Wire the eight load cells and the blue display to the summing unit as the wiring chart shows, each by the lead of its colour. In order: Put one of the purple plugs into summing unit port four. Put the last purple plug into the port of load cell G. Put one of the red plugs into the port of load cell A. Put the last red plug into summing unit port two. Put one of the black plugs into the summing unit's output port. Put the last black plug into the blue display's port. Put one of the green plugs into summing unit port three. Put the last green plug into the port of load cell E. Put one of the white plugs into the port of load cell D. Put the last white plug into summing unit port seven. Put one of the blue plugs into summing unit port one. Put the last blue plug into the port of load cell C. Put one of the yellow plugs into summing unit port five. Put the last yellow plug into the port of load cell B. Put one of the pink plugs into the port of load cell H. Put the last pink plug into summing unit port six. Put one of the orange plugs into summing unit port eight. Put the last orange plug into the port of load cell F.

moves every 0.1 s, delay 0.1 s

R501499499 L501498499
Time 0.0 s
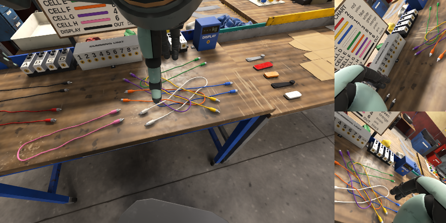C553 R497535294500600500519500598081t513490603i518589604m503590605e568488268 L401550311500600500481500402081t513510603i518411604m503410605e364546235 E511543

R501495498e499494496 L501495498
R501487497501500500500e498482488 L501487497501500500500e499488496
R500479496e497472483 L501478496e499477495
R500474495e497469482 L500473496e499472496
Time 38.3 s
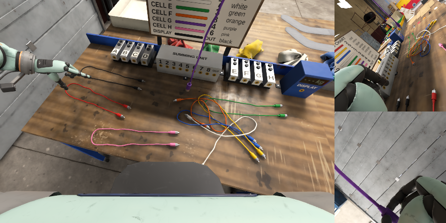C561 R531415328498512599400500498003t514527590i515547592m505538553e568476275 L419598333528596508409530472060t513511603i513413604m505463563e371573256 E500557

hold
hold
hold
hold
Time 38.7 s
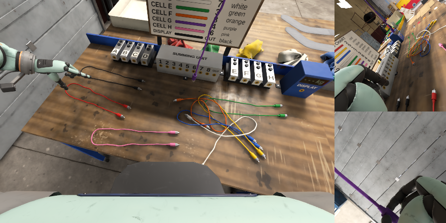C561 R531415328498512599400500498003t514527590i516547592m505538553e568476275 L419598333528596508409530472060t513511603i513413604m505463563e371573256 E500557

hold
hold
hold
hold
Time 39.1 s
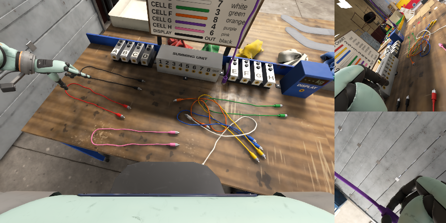C561 R531415328498512599400500498003t514527590i516547592m505538553e568476275 L419598333528596508409530472060t513511603i513413604m505463563e371573256 E500557

hold
hold
hold
hold
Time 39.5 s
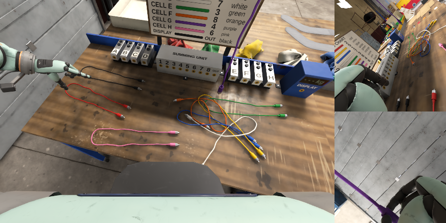C561 R531415328498512599400500498003t514527590i516547592m505538553e568476275 L419598333528596508409530472060t513511603i513413604m505463563e371573256 E500557

hold
hold
hold
hold
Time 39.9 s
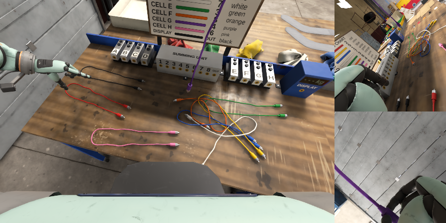C561 R531415328498512599400500498003t514527590i516547592m505538553e568476275 L419598333528596508409530472060t513511603i513413604m505463563e371573256 E500557

hold
hold
hold
hold
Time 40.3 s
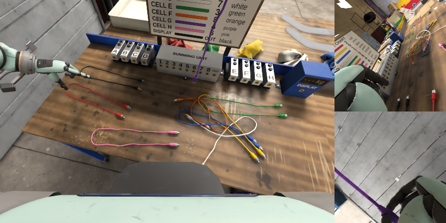C561 R531415328498512599400500498003t514527590i516547592m505538553e568476275 L419598333528596508409530472060t513511603i513413604m505463563e371573256 E500557

hold
hold
hold
hold
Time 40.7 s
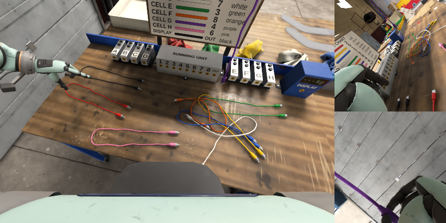C561 R531415328498512599400500498003t514527590i516547592m505538553e568476275 L419598333528596508409530472060t513511603i513413604m505463563e371573256 E500557

Rt504519489
hold
L501499499
R502504499e499506506 L501505499e501506501
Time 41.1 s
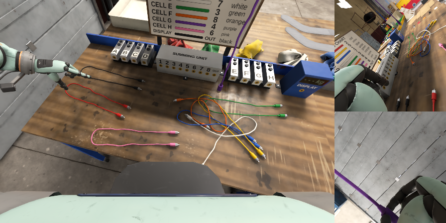C561 R531415328498512599400500498003t515527590i516547592m505538553e568476275 L419598333528596508409530472060t513511603i513413604m505463563e371573256 E500557

R502513501e496516510 L501513499e501515501
R502521502499500500500e494523510 L501519499e499521502
R501522501e494524508 L501520500e498522502
R501516497e494519504 L501515500e498518501
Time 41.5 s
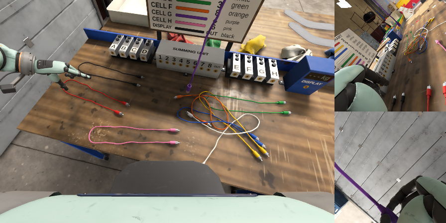C562 R531416327498513599400500498003t516527590i516547592m505538553e567476277 L419599331528596508409529472060t513511603i513413604m505463563e371572253 E500557

R502507493501500500500e494511501 L501507498e498511501
R502500492 L501499497
hold
hold
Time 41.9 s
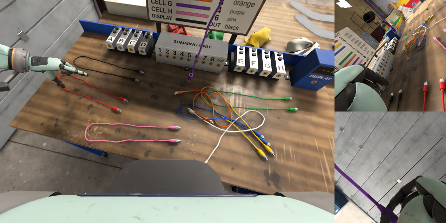C563 R531414322498512599400500498003t516527590i516546592m505538553e565476274 L419597329528596509409529472060t513511603i513413604m505463563e370572251 E500557

hold
hold
hold
R507500497
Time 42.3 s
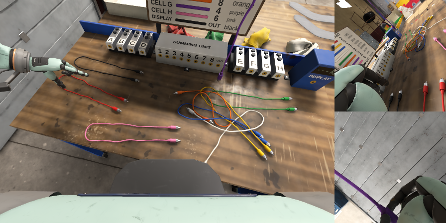C563 R531414323498512599400500498003t516527590i516546591m505538553e565477275 L419598329528596508409529472060t513511603i513413604m505463563e370572251 E500557

R513501493500501500500
R520503491
R525504491500501501500
R527505491500502500500
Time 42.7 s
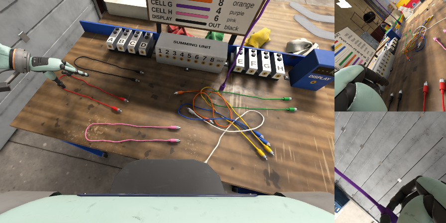C563 R537416321499512599400500499003t516527590i516546591m505538553e568478276 L419597329528596509409530472060t513511603i513413604m505463563e370572251 E500557

R527505491500502500500
R528505490500502500500
R531506488
R537507486499502500500
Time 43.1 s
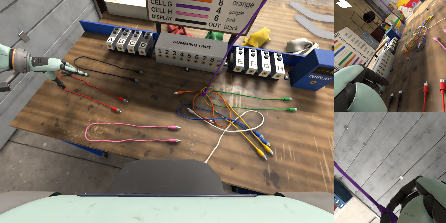C563 R549418317502512599400500502003t516527590i516546591m505538553e576481278 L419598329528596508409530472060t513511603i513413604m505463563e370572251 E500557

R543508485499503500500
R548509484500503500500
R550510482500503500500i505482485
R551510482499504500500
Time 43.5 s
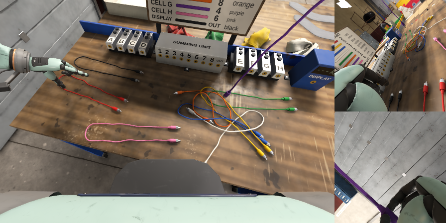C563 R567423311506511599400500506003t516527591i516546591m505538553e588485276 L419598329528596508409530472060t513511603i513413604m505463563e370572251 E500557

R550510482499504500500
R549510482500503500500
R550510482500503500500
R550510483499504500500
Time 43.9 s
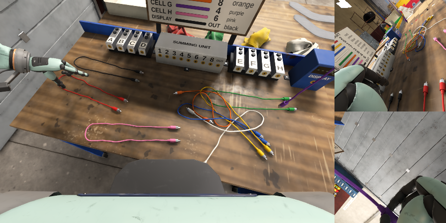C563 R589428304511511599401500511003t516527591i516546591m505538553e600489270 L419597329528596508409530472060t513511603i513413604m505463563e370572251 E500557

R548510483499504500500
R543509484500503500500
R537507486500503500500
R530505488
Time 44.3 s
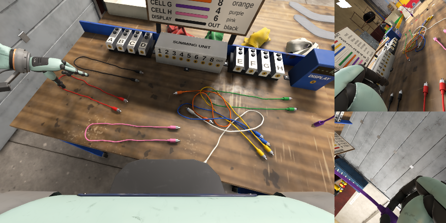C563 R610432297515512598401500515003t516527591i516546591m505538553e608492262 L419597329528596508409529472060t513511603i513413604m505463563e370572251 E500557

R524506491500502500500
R516513496500503500500
R507522501
R497527504499502500500
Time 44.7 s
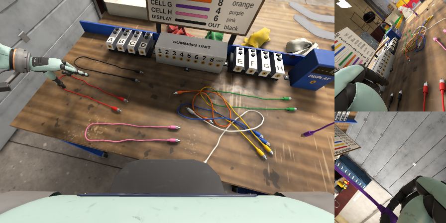C563 R619438295519512598402499519003t516527591i516546591m505538553e613495258 L419597329528596508409529472060t513511603i513413604m505463563e370572252 E500557

R487528506
R471526508497500500500
R457523510496500500500
R447520512495499501500
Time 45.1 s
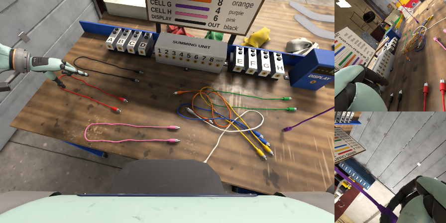C563 R610450298521514597402500521003t516527591i516546591m505538553e621510260 L419597329528596508409529472060t513511603i513413604m505463563e369572251 E500557

R442519514495499502500e498509515
R442520515495499501500e495506518
R444524515494498501500e495505517
R447528515494498502500e494506518
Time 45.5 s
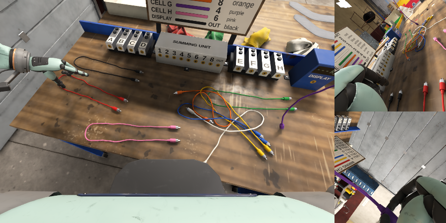C563 R586460305522521595402500522003t516527591i516546591m505538553e622515265 L419597329528596508409529472060t513511603i513413604m505463563e370572251 E500557

R449531515494499502500
R451534516494499502500t501520488
R453536516493499502500
R454538516492499502500e488506523
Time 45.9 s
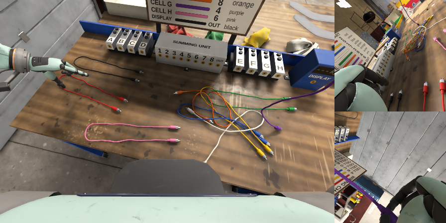C563 R565474312521530593403500522003t516527591i516546591m505538553e619517272 L419597329528596508409529472060t513511603i513413604m505463563e370572251 E500557

R455539517491499502500
R457540517491499502500
R458540517490499503500
R459541517489499503500e480510528
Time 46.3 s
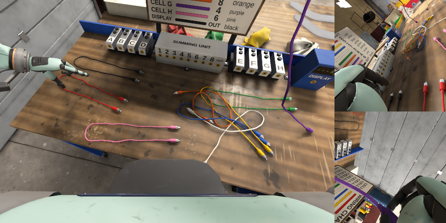C563 R546492320521543588403500522003t516527590i516546591m505538553e614519281 L419597329528596508409529472060t513511603i513413604m505463563e370572251 E500557

R461543517488499503500e479513528
R462544517488500503500e478515527
R463544517488500503500e477517527
R465546516487499504500e476522524
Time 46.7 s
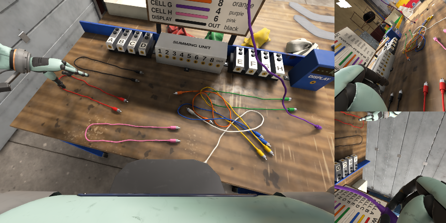C563 R529513328519558579403501523003t516527590i516546591m505538553e605524292 L419598329528596508409529472060t513511603i513413604m505463563e370572251 E500557

R468548516487499504500e478528522
R471550515488500504500e478534520
R474552515488500503500
R478554514487500503500
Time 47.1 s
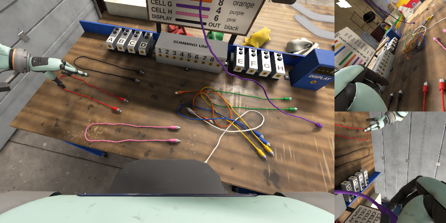C563 R515535335516574566403500523003t516527590i516546591m505538553e596535301 L419598329528596508409529472060t513511603i513413604m505463563e370572251 E500557

R481556513487500504500
R483556512487500504500
R486556512487500504500e487544501
R490557513486500504500e489545498
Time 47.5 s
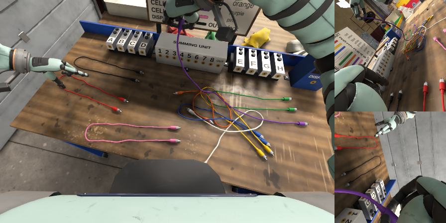C563 R506561341512586549403501523003t516527590i516546591m505538553e590551305 L419598329528596508409529472060t513511603i513413604m505463563e370572251 E500557

R494557514485500504500e490541495
R499556514485500504500
R503554513486501504500
R507552513485501504500
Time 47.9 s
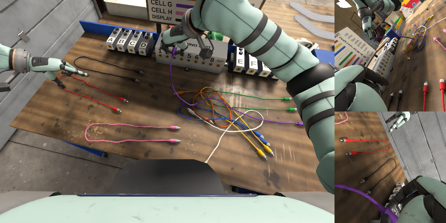C563 R504586346507596528403500523003t516527590i516546591m505538553e586568303 L419598329528596508409529472060t513511603i513413604m505463563e370572251 E500557

R510551514485500504500
R512551515486500504500
R512547515487500504500
R510536516491500503500
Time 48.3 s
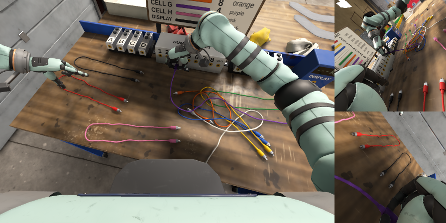C563 R508609353502600506403500524003t516527590i516546591m505538553e584579299 L419598329528596508409529472060t513511603i513413604m505463563e370572251 E500557

R507523515
R504510509500501500500
hold
R500498499
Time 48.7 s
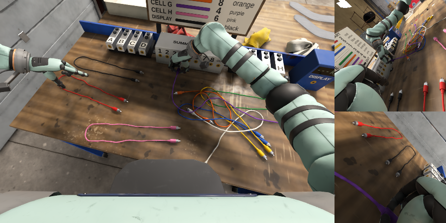C563 R510619358500600500403500524003t516527590i516546591m505538553e580582299 L419598329528596508409529472060t513511603i513413604m505463563e370572251 E500557

Rt500520488
hold
hold
hold
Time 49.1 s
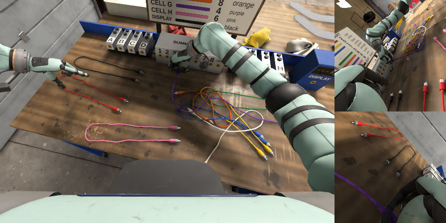C563 R510619358500600500403500524003t515527590i515547592m505538553e580582299 L419598329528596508409529472060t513511603i513413604m505463563e370572251 E500557

hold
hold
hold
hold
